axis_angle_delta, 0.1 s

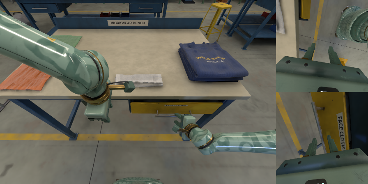R 456 -218 685, 75 18 -63, 65 -1 76, 35. L 373 106 913, 10 1 -100, -100 1 -10, 45. Base. Head 0 52. Camera 185 0 1266, 62 0 -78, 0 -100 0

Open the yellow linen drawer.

right position: 0.3 0.1 -0.5
left position: 0.0 0.0 0.0
base: 0.0 0.0 0.0
